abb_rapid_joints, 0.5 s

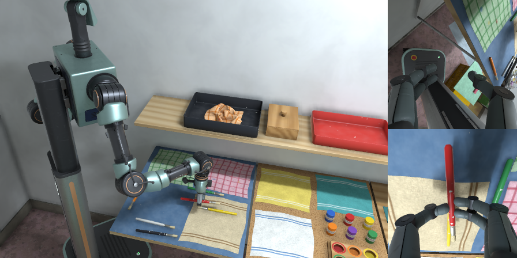R joints -8 32 99 32 -89 -48, 376 -396 822, 0 1 -100, 60 80 1, 7, tips 0 -13 129, 12 11 130, -12 10 130. L joints -48 -6 126 31 -74 80, 186 92 834, 14 -54 -83, 1 -84 55, 59, tips 0 39 146, 12 -38 146, -12 -38 146. Torso joints 810. Base. Camera -216 -1330 1975, 42 71 -56, 87 -49 2
T_ROB_R: MoveAbsJ [-8.5,32.0,99.1,32.0,-89.1,-48.2], vmax, fine, tool0;
T_ROB_R: g_MoveTo 6.8;
T_ROB_R: Set_thumb [0.0,-13.5,128.8];
T_ROB_R: Set_index [11.5,10.7,129.8];
T_ROB_R: Set_middle [-11.5,10.1,130.2];
T_ROB_L: MoveAbsJ [-48.4,-6.5,126.0,30.6,-73.5,80.1], vmax, fine, tool0;
T_ROB_L: g_MoveTo 59.4;
T_ROB_L: Set_thumb [0.0,38.8,145.6];
T_ROB_L: Set_index [11.5,-37.7,146.4];
T_ROB_L: Set_middle [-11.5,-37.7,146.4];
Set_torso [810.4];
Set_base [0.0,0.0,0.0];

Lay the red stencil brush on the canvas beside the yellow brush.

T_ROB_R: MoveAbsJ [2.4,33.9,81.8,34.1,-85.4,-52.2], vmax, fine, tool0;
T_ROB_R: g_MoveTo 2.9;
T_ROB_R: Set_thumb [0.0,-12.0,127.6];
T_ROB_R: Set_index [11.5,9.4,129.1];
T_ROB_R: Set_middle [-11.5,7.9,129.2];
T_ROB_L: g_MoveTo 59.5;
T_ROB_L: Set_thumb [0.0,39.1,145.6];
T_ROB_L: Set_index [11.5,-38.0,146.4];
T_ROB_L: Set_middle [-11.5,-38.0,146.4];
Set_base [-0.1,-0.2,0.0];
